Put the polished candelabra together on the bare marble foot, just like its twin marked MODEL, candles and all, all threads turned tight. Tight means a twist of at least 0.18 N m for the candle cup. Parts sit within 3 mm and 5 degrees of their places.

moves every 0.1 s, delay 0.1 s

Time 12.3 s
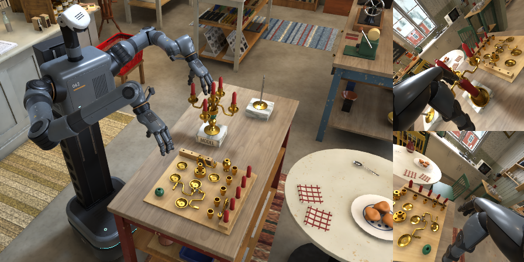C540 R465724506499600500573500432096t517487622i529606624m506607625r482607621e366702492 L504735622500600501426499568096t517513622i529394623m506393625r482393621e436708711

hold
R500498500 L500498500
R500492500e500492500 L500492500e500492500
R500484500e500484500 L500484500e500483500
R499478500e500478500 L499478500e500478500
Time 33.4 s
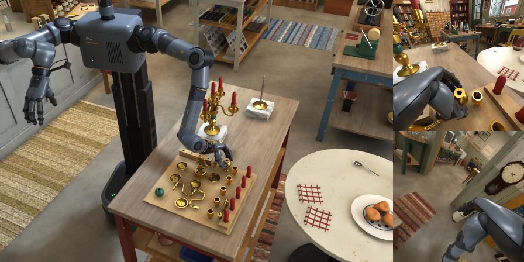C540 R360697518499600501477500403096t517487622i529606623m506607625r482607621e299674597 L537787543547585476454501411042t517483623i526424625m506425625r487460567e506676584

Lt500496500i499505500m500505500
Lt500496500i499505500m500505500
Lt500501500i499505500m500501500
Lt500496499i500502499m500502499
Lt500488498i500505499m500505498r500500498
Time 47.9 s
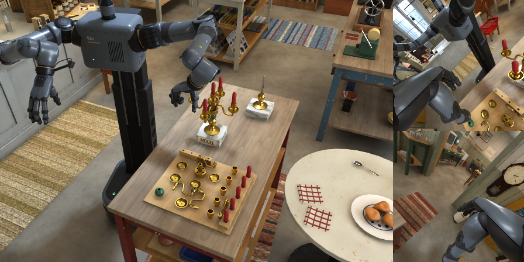C540 R360697519499600501477501403096t517487622i529606623m506607625r482607621e299674598 L488699530500600500579500439062t517493624i527414625m506414625r487460567e510650599

B511499470
R504499502 L503499503 B507500482
R504499501 L503500503
L503500502
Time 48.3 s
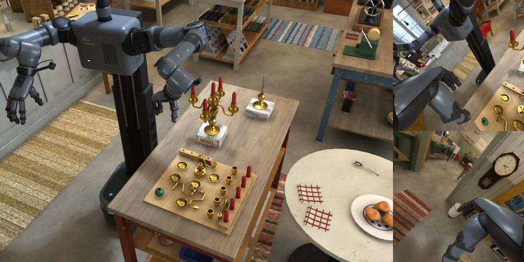C540 R344697519500600501468501405096t517487622i529606623m506607625r482607621e292674603 L472699518500600500573500432062t517493624i527414625m506414625r487460567e501650584

hold
hold
hold
hold
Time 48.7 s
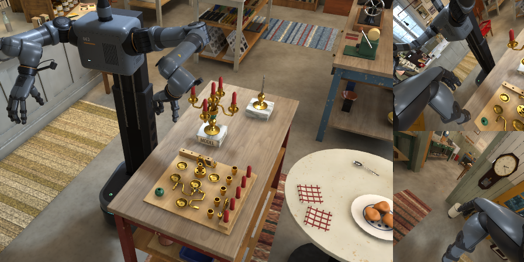C540 R346697519499600501468500405096t517487622i529606623m506607625r482607621e292674603 L474699519500600499573500432062t517493624i527414625m506414625r487460567e502650584

L498508498500501500500
L498518498501503499500
L496529496503507497500
L493540493504511495500
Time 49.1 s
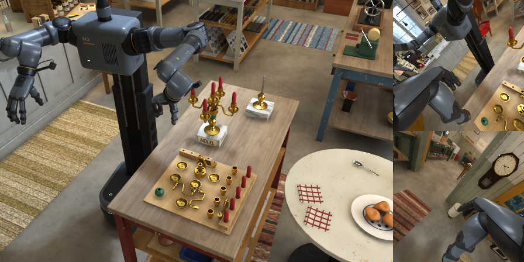C540 R345697519499600501468500405096t517487622i529606623m506607625r482607621e292674603 L473702518501600500572500430062t517493624i527414625m506414625r487460567e501650583

L490551491506517493500
L488557490508523490500e469515461
L487560489507525488500e464519460
L487561490505525487500e463524464
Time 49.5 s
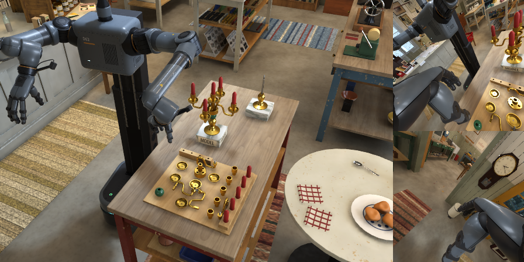C540 R345697519499600501468500405096t517487622i529606623m506607625r482607621e292674603 L469724515512599508552500415062t517493624i527414625m506414625r487460567e491656569

R501500501 L489562492504525487500e462528469
L490561493503525487500
L489559493502525486500
L489557493500524487500
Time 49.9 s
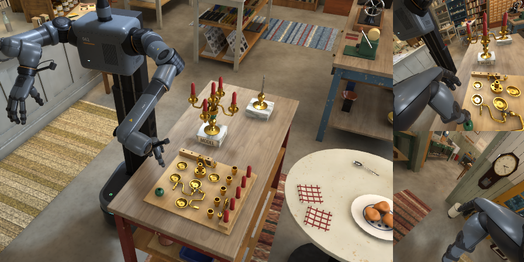C540 R345697519499600501468500405096t517487622i529606623m506607625r482607621e292674603 L465750510534594507517501401062t517493624i527414625m506414625r487460567e474668556

L490551493499521489500e467530491
L492544495498517491500e470528493
L494535496498512493500
L496528497498508496500
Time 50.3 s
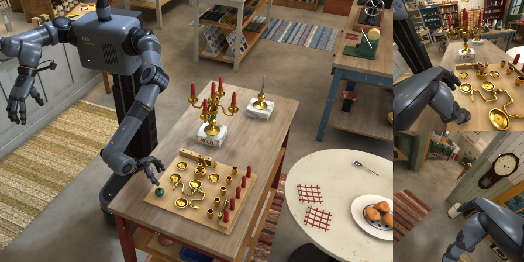C540 R345697519499600501468500405096t517487622i529606623m506607625r482607621e292674603 L461773507550586494486501401062t517493624i527414625m506414625r487460567e459683551

L498520497
L499514499499502499500
L499507499
hold
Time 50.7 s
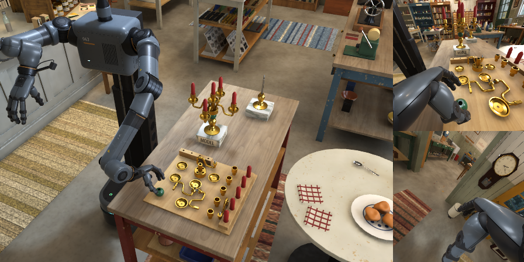C540 R346697519499600501468500405096t517487622i529606623m506607625r482607621e292674603 L460783506553584489479500402062t517493624i527414625m506414625r487460567e453691552

hold
hold
hold
L500506501
L501512501500500501500
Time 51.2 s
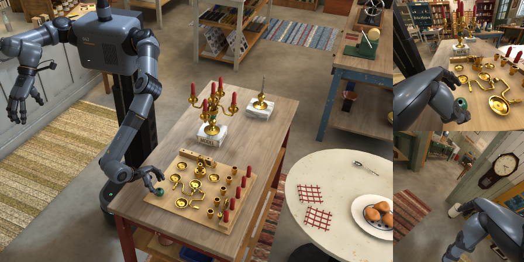C540 R345697519499600501468500405096t517487622i529606623m506607625r482607621e292674603 L460783506553584488478500402062t517493624i527414625m506414625r487460567e452692552

L500517501
L500518500
L500515500
L500509500500500500500
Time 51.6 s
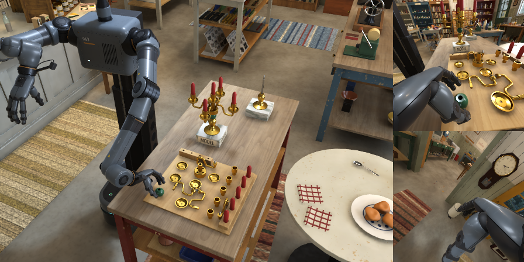C540 R345697519499600501468500405096t517487622i529606623m506607625r482607621e292674603 L460790506552584488479500402062t517493624i527414625m506414625r487460567e449698553

L500504500
hold
hold
Lt500497500i500502500m500503500
L500500500t500495500i500504500m500505500
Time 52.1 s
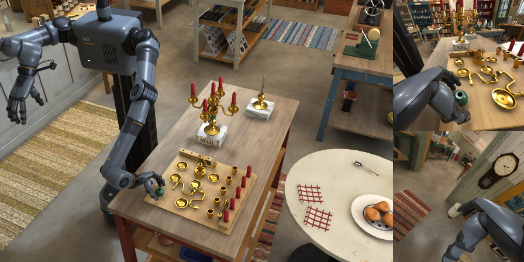C540 R345697519499600501468500405096t517487622i529606623m506607625r482607621e292674603 L460792506552584489479500402062t517493624i527414625m506414625r487460567e447701554

Li500504500m500505500
Lt500496500i500505500m500505500
Lt500496500i500505500m500505500
Lt500496500i500505500m500506500
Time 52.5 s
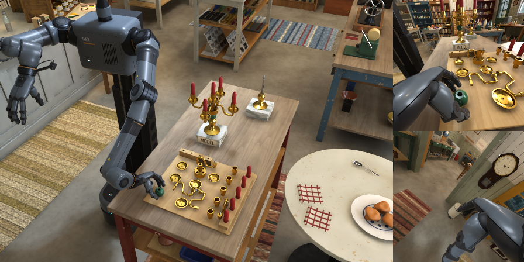C540 R345697519499600501468500405096t517487622i529606623m506607625r482607621e292674603 L460792506552584489479500402053t517488624i527418625m506420625r487460567e447701554

Lt500496500i500505500m500506500
Lt500496500i500505500m500506500
Lt500496500i499506500m500506500
Lt500496500i499506500m500506500
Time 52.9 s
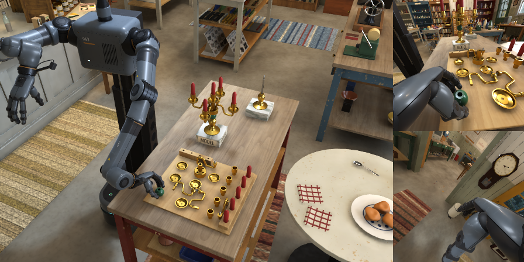C540 R345697519499600501468500405096t517487622i529606623m506607625r482607621e292674603 L460792506552584489479500402042t517484624i526424625m506427625r487460567e447701554

Lt500496500i499506500m500506500
Lt499499500i499506500m500501500
Lt499501500i499506500m500500499
Lt500496499i500502499m500503498
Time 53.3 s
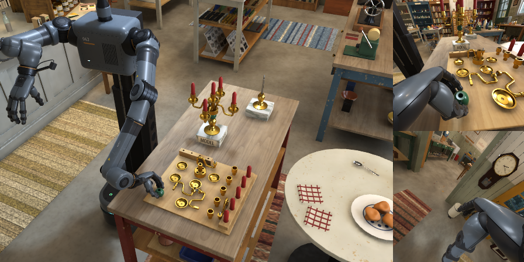C540 R345697519499600501468500405096t517487622i529606623m506607625r482607621e292674603 L460792506552584489479500402034t517481624i526431625m506431626r487460567e447701554

Lt501490498i500503498m500506498r500500498
Li500502499r500500497
L500499500t501490498i500503499
L500491501t501490499i500504500m500506499r500500497
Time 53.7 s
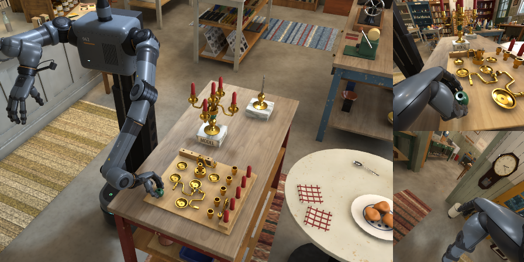C540 R345697519499600501468500405096t517487622i529606623m506607625r482607621e292674603 L460792506552584488479500402032t517481623i525432624m506432624r487460565e447701554

L502482501r500500497e511480493
L509472500t501489499i500505499m500507498e518470493
L517463500t501488498r500500497
L527456499500501500500t501487497i500505498m500507497
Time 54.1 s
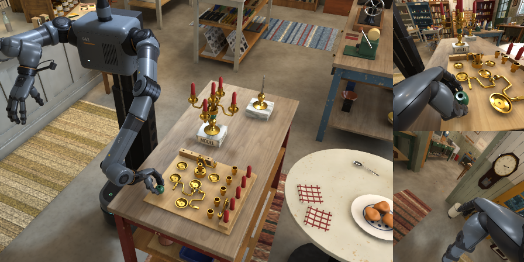C540 R345697519499600501468500405096t517487622i529606623m506607625r482607621e292674603 L462785506552584488478500402032t517480624i525432625m506432625r487460562e452693552

L534452499t501486497r500500497
L538451499501501500500i500505499r500499498
L541452498501502500500m500508498r500499498e530465511
L542453498501502500500
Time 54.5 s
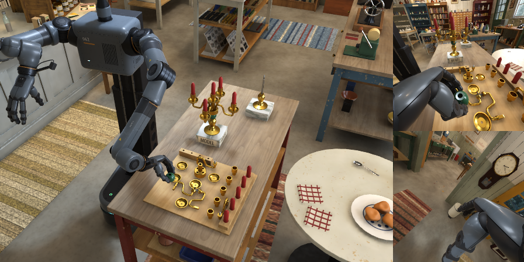C540 R346697519499600501468500405096t517487622i529606623m506607625r482607621e292674603 L475765505552585487476500403031t517480623i525432624m506432624r487460558e469676553

L541454498500502500500
L542454498500502499500r500499499
L542455499
L539458499501501499500e517482516
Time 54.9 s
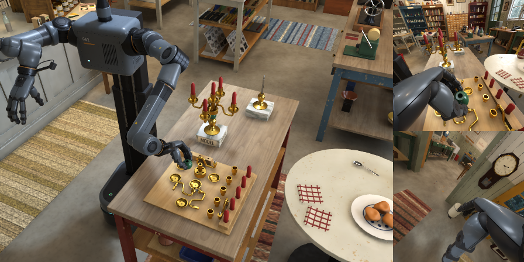C540 R345697519499600501468501405096t517487622i529606623m506607625r482607621e292674603 L494745504551585485473500404031t517480623i525432625m506432625r487459557e481663560

L536461498500502500500e514483515
R499500500 L531466498
L525472499500501499500
L520478499
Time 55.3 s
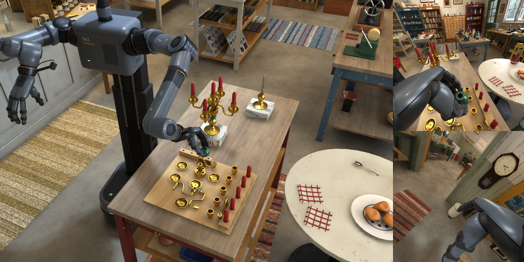C540 R346697519499600501468500405096t517487622i529606623m506607625r482607621e292674603 L510728503550585485471500404031t517480623i525432625m506432625r487458557e489656567

L515483499
L508490499
hold
hold
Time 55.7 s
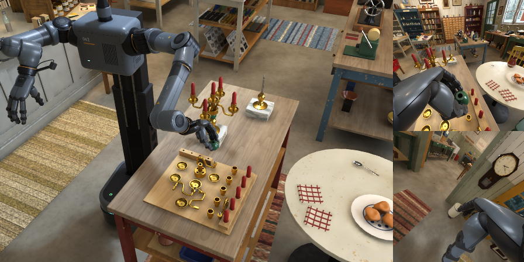C540 R346697519499600501468500405096t517487622i529606623m506607625r482607621e292674603 L517720502551585484470500404031t517480623i525432625m506432625r487458557e491655569

hold
B499500504
B496500512
R500499501 B492500526
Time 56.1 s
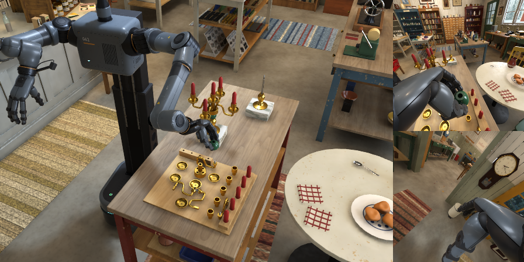C540 R346697519499600501468501405096t517487622i529606623m506607625r482607621e292674603 L517720503551585485471500404031t517480623i525432625m506432625r487458557e491655570

R502499502 B487500539
L503499504 B483499552
R504498503 L504499504 B480499561
R503498502 L503499503 B478498568
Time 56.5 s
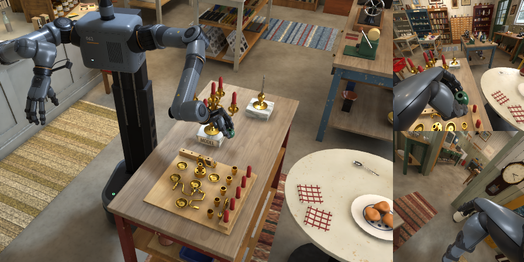C540 R365697519500600501480501402096t517487622i529606623m506607625r482607621e300674597 L537720525553585491483500401031t517480623i525432625m506432625r487458557e501655584

B476498573
B475498576
L499499501 B474498576
B474498575
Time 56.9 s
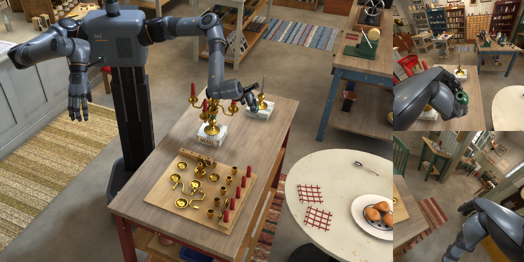C540 R400697525499600501502501400096t517487622i529606623m506607625r482607621e319674587 L567720569553585503505500400031t517480623i525432625m506432625r487458557e518655618

L499499502 B476498572
B478498566
B481498557
L498499497 B484499545
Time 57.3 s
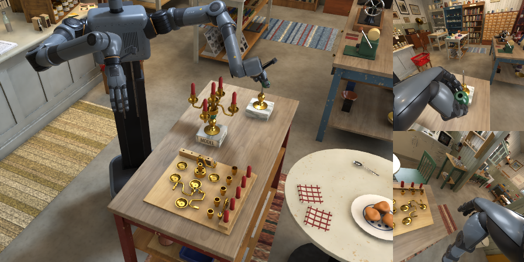C540 R432696539499600500523500403096t517487622i529606623m506607625r482607621e339674581 L585720617551585514526500403031t517480623i525432625m506432625r487458557e527655656

R497501498 B488499533
L497499496 B492499522
B496499511
R498501497 L499499497
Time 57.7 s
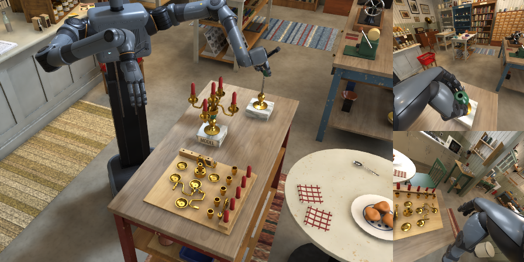C540 R444697547499600500532500405096t517487622i529606623m506607625r482607621e350674581 L589720639550585518535500406031t517480623i525432625m506432625r487458557e528655675

hold
R499500499
Lm500509497r500499500
hold
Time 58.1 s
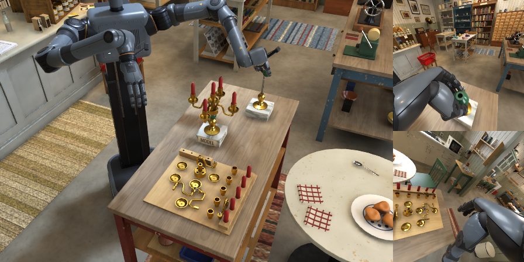C540 R443697546499600500532501405096t517487622i529606623m506607625r482607621e350674581 L589720638550585519535500406031t517480623i525432625m506432625r487458557e528655675

L500500501
hold
hold
hold
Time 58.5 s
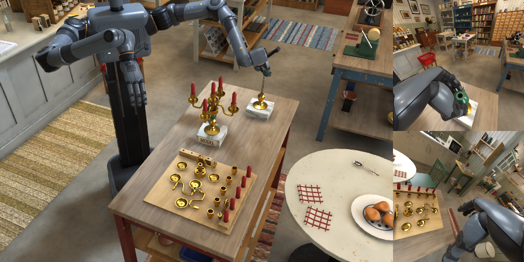C540 R443697547499600500532500405096t517487622i529606623m506607625r482607621e350674581 L589720638550585519535500406031t517480623i525432625m506432625r486457557e528655675

L500501507500499500500
L501503516500497500500
L502505525499493501500
L503507531499490501500
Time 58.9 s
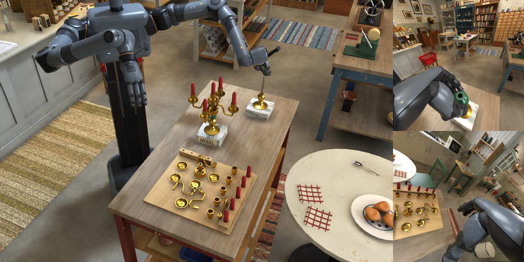C540 R443697547499600500532500405096t517487622i529606623m506607625r482607621e350674581 L589721642549585520538500408031t517480623i525432625m506432625r486457557e528655677

L504510534499489501500
L504512533499489501500
L503512526500491501500
L501512519500493501500
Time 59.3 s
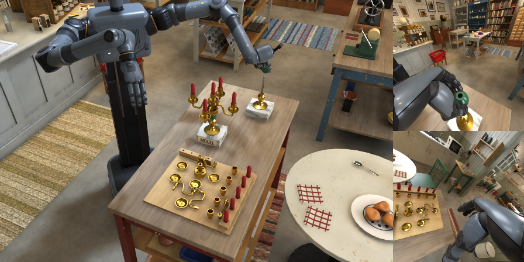C540 R443697547499600500533500405096t517487622i529606623m506607625r482607621e350674581 L591726657544586527553500415031t517480623i525432625m506432625r486457557e529657684

L500511511500495501500
L500508506
L500504502
hold
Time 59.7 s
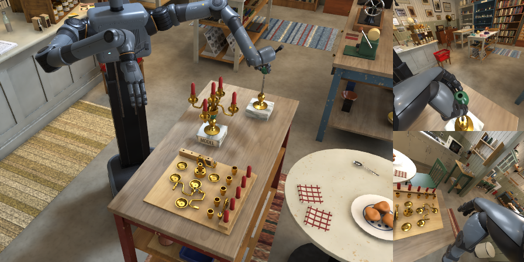C540 R443697547499600500532500405096t517487622i529606623m506607625r482607621e350674581 L592731661541586529557500418031t517480623i525432625m506432625r486457557e530658685

hold
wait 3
L499500499
hold
hold
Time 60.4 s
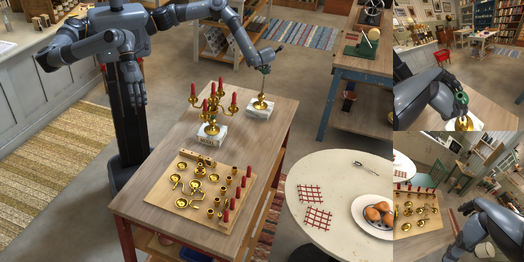C540 R443697547499600500532500405096t517487622i529606623m506607625r482607621e350674581 L592731661541586529557500418031t517480623i525432625m506432625r486457557e530658685

hold
L499500500
L499502501
L499505501
L500508500
L500508500t501487498m500509496
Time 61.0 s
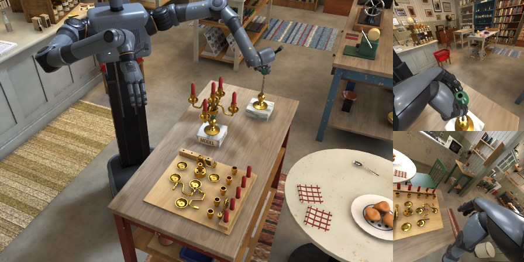C540 R443697547499600500532500405096t517487622i529606623m506607625r482607621e350674581 L591732661541586529557500418031t517480623i525432625m506432625r486457557e530659685

L500508500
L500507500499500500500
L499507500
L499507500e500500495
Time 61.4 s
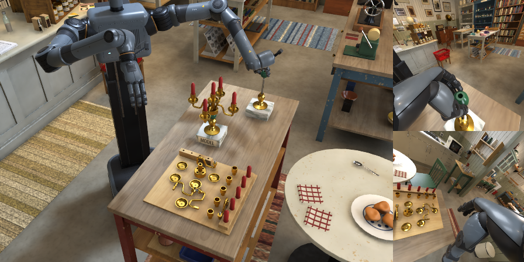C540 R443697547499600500532500405096t517487622i529606623m506607625r482607621e350674581 L592736661541587529557500418031t517481624i525433624m506433624r486457557e530660683

L500507500
L500507499
L499508500
L500508500
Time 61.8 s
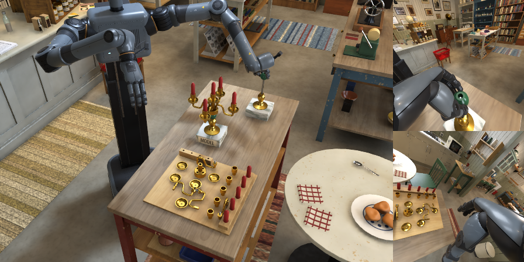C540 R443697547499600500532500405096t517487622i529606623m506607625r482607621e350674581 L591739661541587529557500418031t517481624i525433624m506433624r486457557e530661682

L500508500
L499511500
L499514500
L500518500
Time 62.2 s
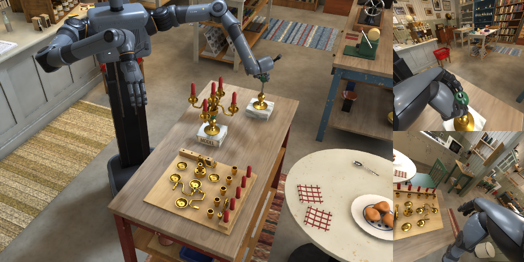C540 R443697547499600500532500405096t517487622i529606623m506607625r482607621e350674581 L591744661541587529557500418031t517481624i525433624m506433624r486457557e530662680

L500522500
L500526500
L500527500
L500525500
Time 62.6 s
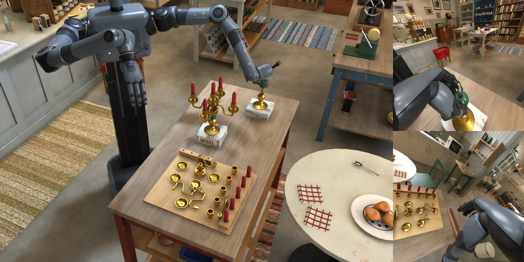C540 R443697547499600500532500405096t517487622i529606623m506607625r482607621e350674581 L592753661541587529557500418031t517481624i525433624m506433624r486457557e530668676

L500520499e499511487
L499511500e500506492
hold
hold
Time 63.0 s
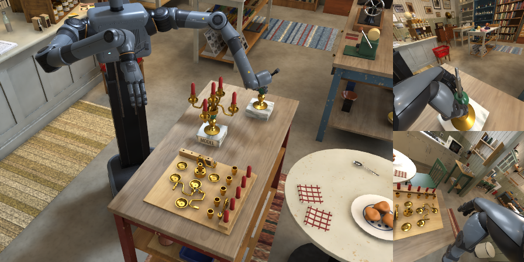C540 R443697547499600500532500405096t517487622i529606623m506607625r482607621e350674581 L592762661541586529557500418031t518480624i525433625m506433624r486457557e530672672

hold
L500500500t500489498i500503499m500506498
L500499500t500496500i500501500m500502500
Lt500501500i500499500m500499500
L500499500t500501500i500499500m500499500
L500498500500500499500t500502500i500498500m500498500
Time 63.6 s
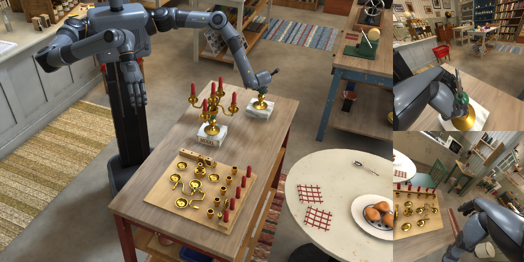C540 R443697547499600500532500405096t517487622i529606623m506607625r482607621e350674581 L592762661541586528557500418033t518481624i525432625m506432625r486457557e530672672

L499497500t500502500i500498500m500498500
L496492498t500505500i501493500m500493500r500501502
L493485495t500509500i501487500m500487500r500501505
L489476492500498501500t499507500r500503507
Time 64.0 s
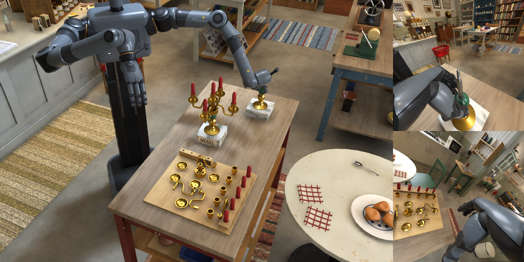C540 R443697547499600500532500405096t517487622i529606623m506607625r482607621e350674581 L591760660542586528557499418039t518484624i526429625m506428625r486457557e530671673

L485469489499495501500t499503500r500502507
L485469487497488503500
L487472487496481505500r500500503
L489475486495476505500
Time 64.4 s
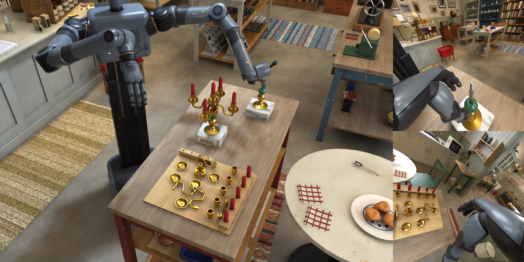C540 R443697547499600500532500405096t517487622i529606623m506607625r482607621e350674581 L585748656538588530564498423056t517490624i527418625m506417625r487460565e530664677

L489476486494473505500e498498488
L489477487493472505500
L488477487492472505500
L488477487492472504500
